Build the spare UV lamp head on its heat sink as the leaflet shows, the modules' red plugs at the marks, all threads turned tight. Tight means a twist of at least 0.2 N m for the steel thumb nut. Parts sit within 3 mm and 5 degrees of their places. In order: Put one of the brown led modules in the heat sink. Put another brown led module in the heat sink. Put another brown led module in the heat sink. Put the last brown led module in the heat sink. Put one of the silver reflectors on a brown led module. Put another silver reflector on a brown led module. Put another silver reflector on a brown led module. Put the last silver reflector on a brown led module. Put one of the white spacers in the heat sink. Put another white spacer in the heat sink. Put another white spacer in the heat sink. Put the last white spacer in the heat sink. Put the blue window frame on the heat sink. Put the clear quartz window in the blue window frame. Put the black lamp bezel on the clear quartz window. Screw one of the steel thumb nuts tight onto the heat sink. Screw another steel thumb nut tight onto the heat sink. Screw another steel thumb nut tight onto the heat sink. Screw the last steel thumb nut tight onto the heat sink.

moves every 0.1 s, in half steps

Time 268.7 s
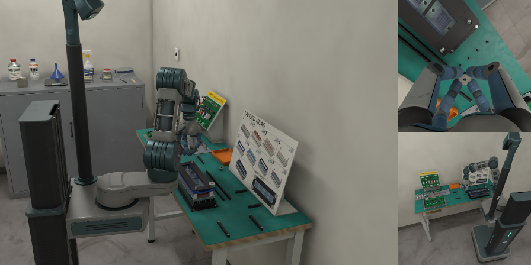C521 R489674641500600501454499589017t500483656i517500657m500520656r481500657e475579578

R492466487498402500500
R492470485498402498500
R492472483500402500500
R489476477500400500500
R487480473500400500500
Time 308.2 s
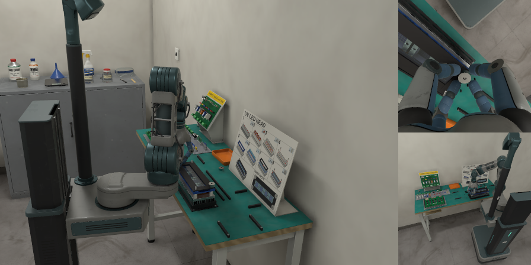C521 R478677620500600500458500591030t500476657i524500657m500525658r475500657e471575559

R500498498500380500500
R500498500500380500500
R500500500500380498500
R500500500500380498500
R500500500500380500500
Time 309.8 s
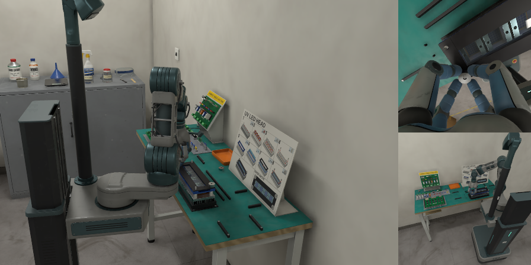C521 R478677620500600500417500445023t500479657i521500658m500521658r479500658e471575559

R500500500500602500500t500506497i488500495m500486494r512500494
R500500498500618500500t500514492i477500487m500475486r523500486
R500500500500620500500t500519489i471500481m500470481r530500481
R500498500500620500500t500518490i472500482e502504498
R500498500500622500500m500472482
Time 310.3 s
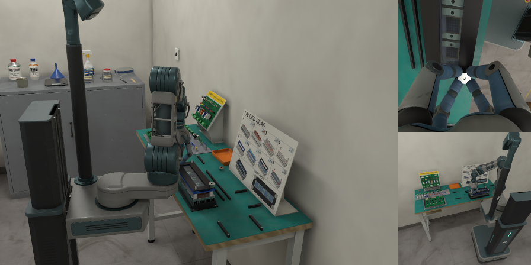C521 R478677620500600500409500540018t500481656i519500657m500518657r482500657e471575558

R500498500500624500500
R500498500500624500500
R500498500500624500500
R500498496500624502500
R500498498500624502500
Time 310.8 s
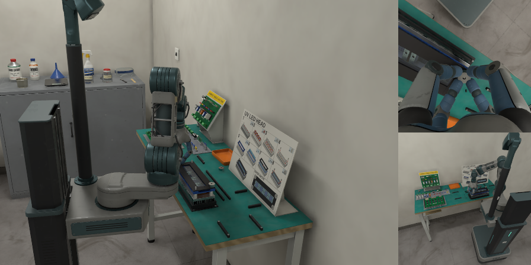C521 R478677620500600500494500600017t500481656i518500656m500517656r482500657e471575558

R500500498500622502500
R500500498500624500500
R498500496500624500500i473499483m500475484
R500500498500622500500
R500500498500622502500i473499483m500472483r529499482
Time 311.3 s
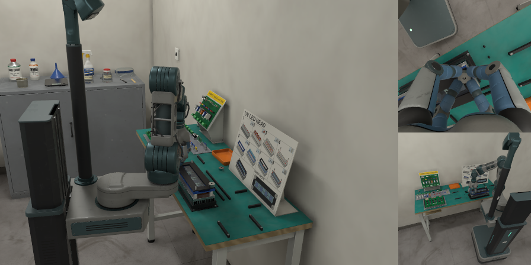C521 R478677620501600500586499551019t500480656i519500656m500518656r481500657e471574559

R500500498500624502500
R500500500500624500500e504502498
R500500500500622500500
R500500500502620500500
R498500502502600500500
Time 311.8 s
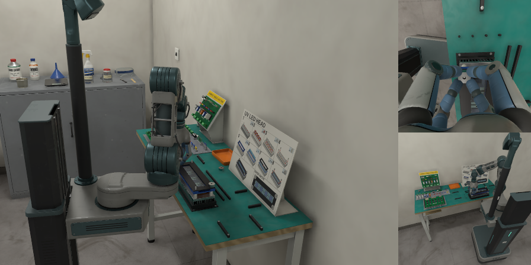C521 R478677620500600500585500447017t500481656i518500656m500517656r482500657e471575559

R498500502500574500500i473499484r528499482
R500500500500550502500i473499484r529499482
R500500500500534502500i473499483r529499481
R500500500502524500500i472499483r529499482
R500500502500516500500i472499483r529499482
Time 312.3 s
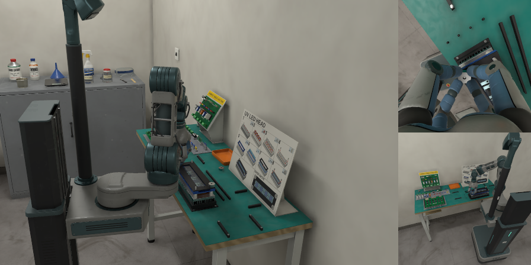C521 R478677620500600500556500417019t500480656i519500657m500518657r482500657e471574558

R500500502i472499483r529499482
Ri471499482r528499482
Ri471498482r529498482
Ri471498482r528498482
Ri471498482r528498482
Rt500509495i485499492m500485492r515499492
Rt500501500i501500500m500499500r501500500
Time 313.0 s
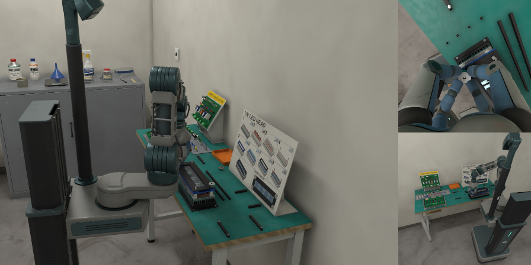C521 R478677620500600499553500415020t500480656i520500657m500519657r481500657e471574559

Rt500498500i502500500m500502500r498500500
Rt500496500i504500500m500504500r496500500
Rt500493500i506500500m500508499r492500499
Rt500493500i506500500m500509499r491500499
Rt500497501m500506500r494500500
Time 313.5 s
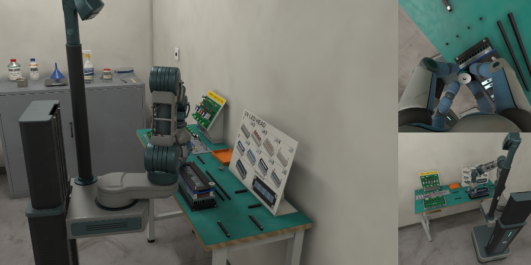C521 R478677620500600500552500415037t500472656i527500657m500528657r472500657e471575559

Rr498500500
Rt500500501m500500501r500500501
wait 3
R500492500
R500478500
R511464507502494500500
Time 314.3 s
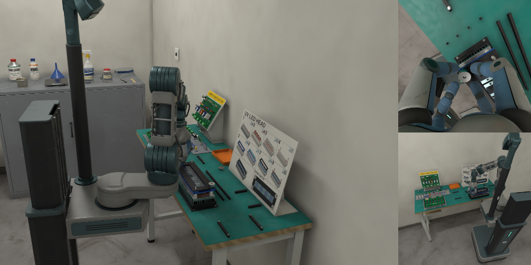C521 R478675620500600500552500415038t500472658i528500657m500529658r471500658e471574558

R530458516500482500500
R546468527500458500500
R552484532500432500500
R552494530500412498500
R548500526500404498500
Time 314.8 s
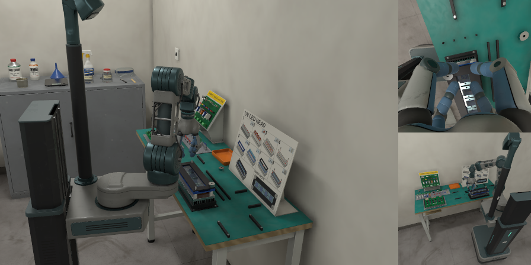C521 R489668626500600500585500447038t500472658i528500657m500529658r471500658e473575562

R541500525500400498500
R539500521500398500500
R537500520500398500500
R537500520502398498500
R535500520502396498500
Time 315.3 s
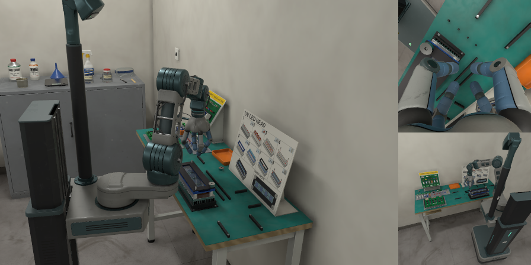C521 R500668632500600500593500536038t500472658i528500657m500529658r471500658e477578568

R533500520500396500500
R533500520500398500500
R533500522500398498500
R535500520500396498500
R537500522500396500500e521520520
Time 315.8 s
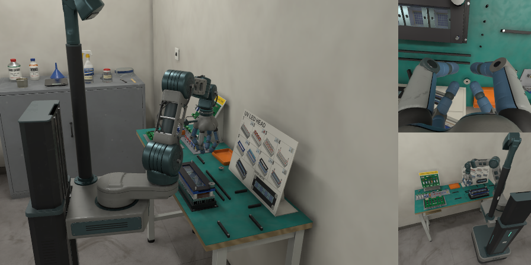C521 R509668637500600500525500597038t500472658i528500657m500529658r471500658e482581574

R539500521500398500500e523522519
R541502521502400498500
R544504527502404498500
R550506530500408500500
R550510530500426500500
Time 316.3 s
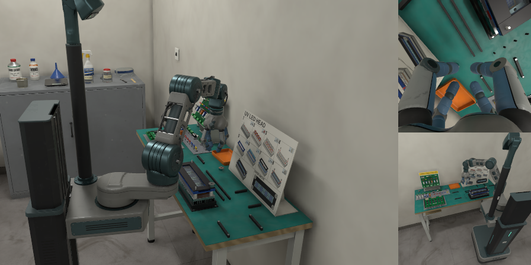C521 R520669644499600500440500580038t500472658i528500657m500529658r471500658e488587582

R543516525500454498500
R528514517502476498500
hold
R502502502
hold
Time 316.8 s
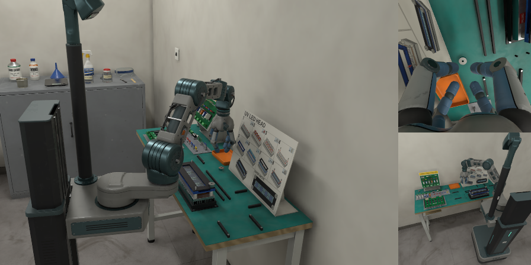C521 R527671647500600500423500564038t500472658i528500657m500529658r471500658e492591586

R500500500
R502502500t500501500m500498499r502500499
R502516500502500498500i499500501m500499500r501500500
R502534502503500496500i499500500
R502558504507500493500
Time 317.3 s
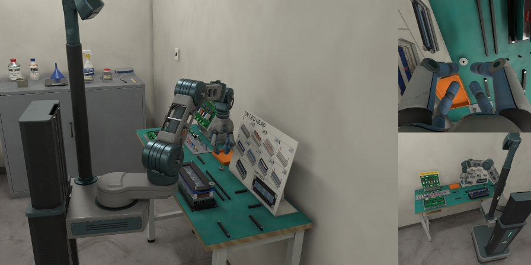C521 R527675648501600501423500564036t500472658i528500658m500528658r472500658e492591586

R505576505509500493500
R504582503507500495500
R502578502
R500562500
R498542500
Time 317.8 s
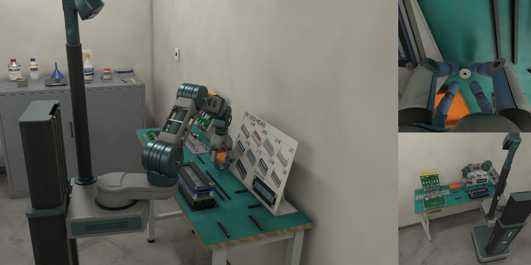C521 R528694649505600506423500564036t500472658i527500657m500528658r472500658e494596589

R500520498
hold
R500500500
Ri501500501
hold
R496500497
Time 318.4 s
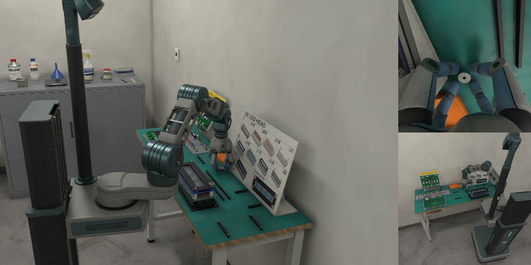C521 R528697648505600506423500564036t500472658i527500657m500528658r472500658e494597589

R491502489
R490502487i502500501
R495502493498500502500
R500502498496500502500
R500502502494500503500i504500501
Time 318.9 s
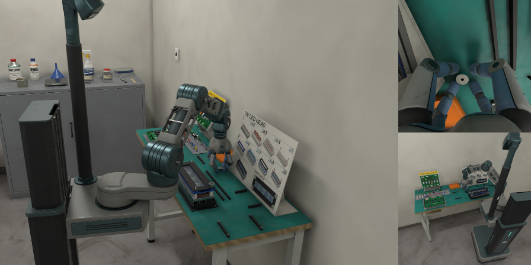C521 R527697647504600504424500564036t500472658i526500657m500528658r472500658e494596589

R500502500495500505500
R502502502497500504500i504500501
R502502502496500502500
R500502502496500502500
hold
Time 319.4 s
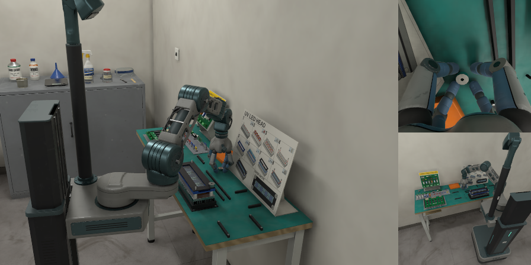C521 R527697647500600500424500564036t500472658i528500657m500527658r472500658e495598591

R502502500
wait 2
Rt500505500i495500500m500494500r506500500
hold
R500502500500500500500t500505500i495500500m500494500r506500500
Rt500505500i494500500m500494500r506500500
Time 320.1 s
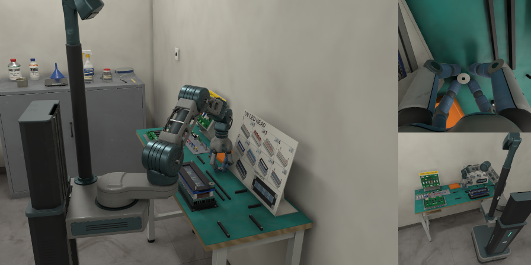C521 R527697647500600500424500564026t500477658i525500658m500522658r477500658e495598591

Rt500505500i495500500m500494500r506500500
Rt500503500i494500500m500494500r506500500
Rt500500499i494500500m500499499r501500499
Rt500505498i495500498m500493497r508500497
Rt500514494i484500491m500481490r520500490
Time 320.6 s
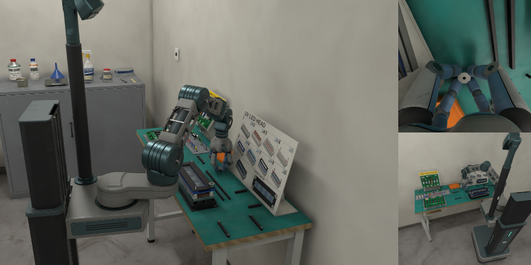C521 R527697647500600500424500564021t500479658i519500658m500520658r479500659e495598591

Rt500520489i474500483m500470482r530500482
R500494498t500522488i470500481m500467479r533500479
R500480498t500521488
R500454500500496500500i472500482
R498424498500486500500t500517491i476500485m500472483r528500483e489478479
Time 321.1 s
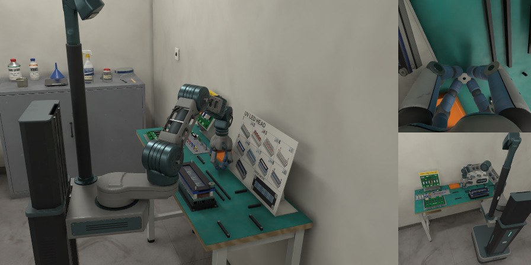C521 R527693647500600500423500564017t500482657i518500657m500518658r481500658e494596590

R491408495500466500500e484472470
R485406490498444500500t500518490i474500484m500471482r529500482
R474418483498428500500t500520489i471500482m500468480r532500480
R465432478498418500500
R456446471500414500500m500468479r532500479
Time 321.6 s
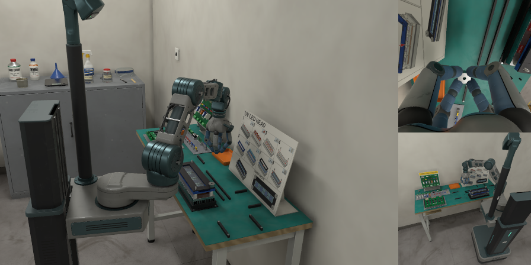C521 R521671644500600500401500517017t500482657i518500657m500518658r481500658e489588581

R447462466500412500500
R441478461498412500500
R436488457498414500500
R432496456498420500500
R425502451498428502500
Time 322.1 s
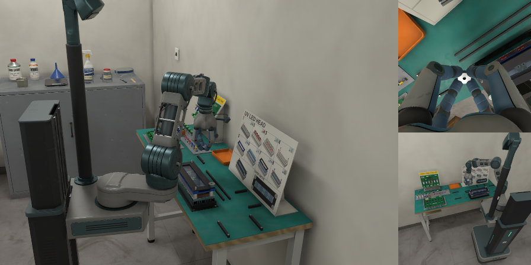C521 R506665633501600500418501442017t500482657i518500657m500518658r482500658e480581568

R432508454500444502500
R447512464500468502500
R467512478500488500500
R485508492
hold
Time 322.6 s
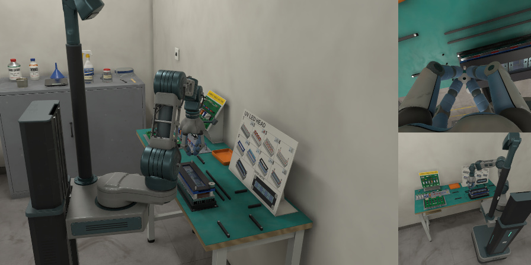C521 R493667626501600501437501422017t500482657i518500657m500518658r482500658e475578560

R500500500498500502500
hold
hold
R502514500
R504530500
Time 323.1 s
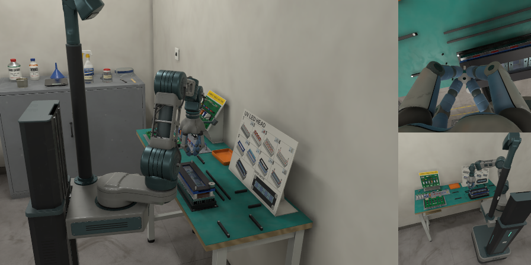C521 R494668626500600500437500422017t500482657i518500657m500518658r482500658e476578561

R504536500
R502530500
R500524500
R500520500
hold
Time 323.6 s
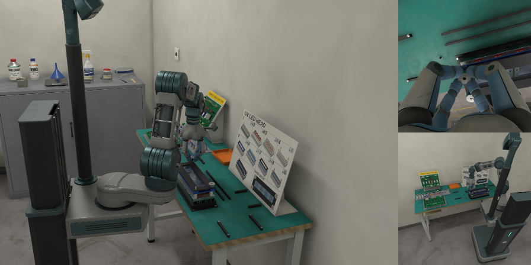C521 R494674626500600500437500422017t500482657i518500657m500518657r482500657e476579563

R500518500
hold
hold
R500500500
R500482500
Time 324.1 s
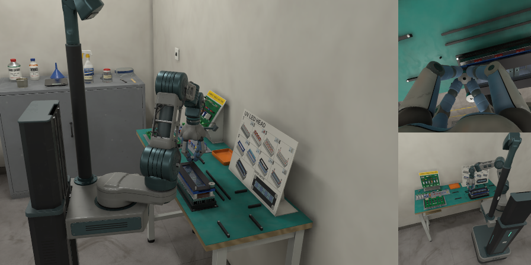C521 R494674626500600500437500422017t500482657i518500657m500518658r482500657e476579563

R500464500
R498456498
R500472500
R500490502
hold
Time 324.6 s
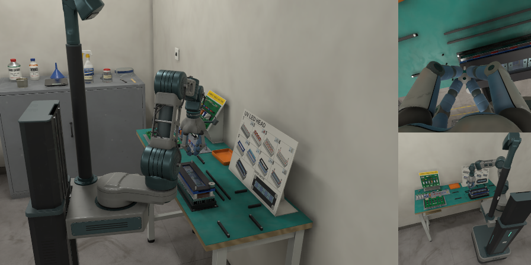C521 R494667626500600500437500422017t500482657i518500657m500518658r482500657e476578560

hold
R500516500
R500532500
R500536500
R500530500
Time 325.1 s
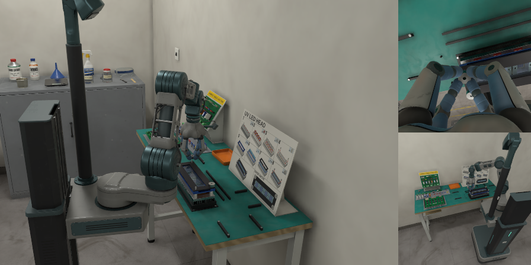C521 R494673626500600500437500422017t500482657i518500657m500518658r482500657e476579562

R500524500
R500520500
R502512500
hold
hold
R502504502500524500500e502510498
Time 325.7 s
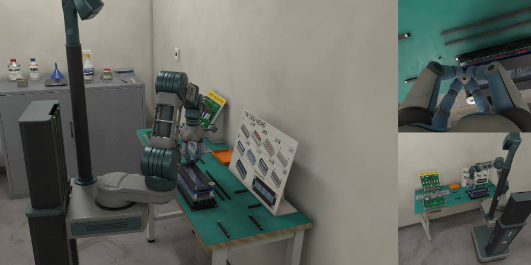C521 R494676626500600500437500422017t500482657i518500657m500518658r482500657e476579564

R502504502500550500500
R502504502502580500500
R502506502500602500500
R504504501500612500500
R504504501500614500500
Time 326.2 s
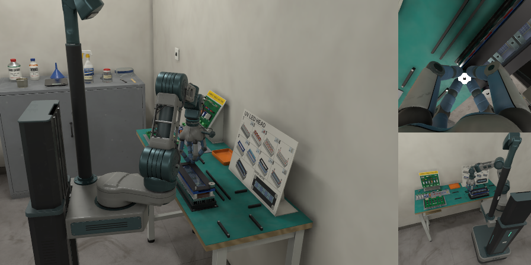C521 R494676626500600500401500483017t500482657i518500657m500518658r482500657e476580563

R504506501500614500500
R504506501500614500500
R504504501500614500500
R504504501500616500500
R504504501500616500500
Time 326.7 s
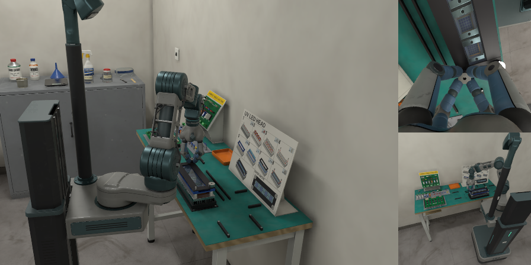C521 R494676626500600500435500576017t500482657i518500657m500518658r482500657e476580564

R502504500500614500500
R502504500502614500500
R504504500502614500500
R504504501500614502500
R502504502500614502500e502506498
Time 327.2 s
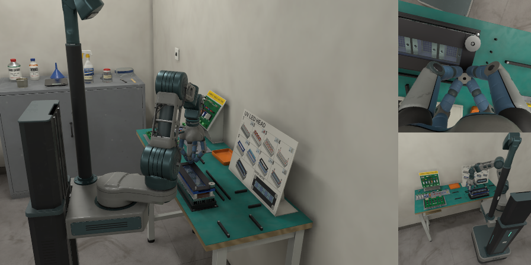C521 R494676626500600500531500595017t500482657i518500657m500518658r482500657e476579564

R502504502500614500500
R502504500500614500500
R502504502500614500500
R502504500502614500500
R502504500502616500500
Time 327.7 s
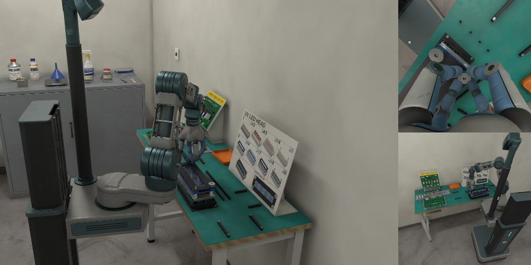C521 R494676626500600500598500522017t500482657i518500657m500518657r482500657e476579564

R502504502500616500500
R502504502500614500500
R502504502500614500500
R502504502502614500500
R502504502500606500500
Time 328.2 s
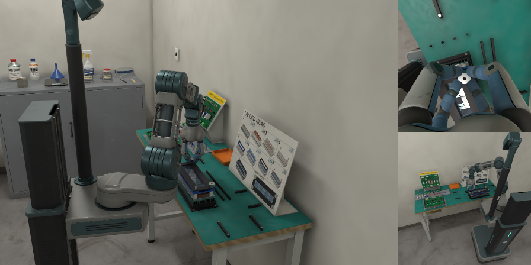C521 R494676626500600500569500427017t500482657i518500657m500518658r482500657e476579564

R502504502500568500500
R502504502500528500500
hold
hold
R502504502500494500500t500516492i478500487m500475486r525500486
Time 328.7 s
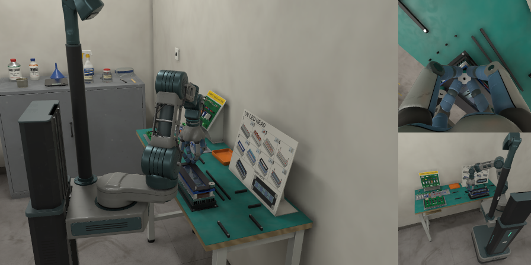C521 R494676626500600500544500410017t500482657i518500657m500518658r482500657e476579564

R502504502500482500500t500505497i492500496m500491496r509500496
R502504502500444500500t500499500i501500500m500501500r499500500e502508498
R502504502500406500500t500497500i503500500m500503500r497500500
R502504500500388500500t500495500i505500500m500504499r496500499
R502504500500382500500
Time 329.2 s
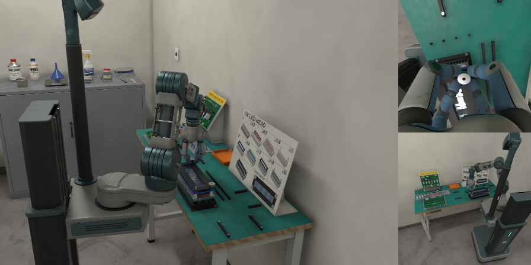C521 R494677626500600500586500450024t500478657i521500657m500521658r477500658e476580564

R500500500500382500500r498500499
R500500500500384500500m500503500
R500500500500384500500i501500500
R500500500500384500500
R500500500500384500500
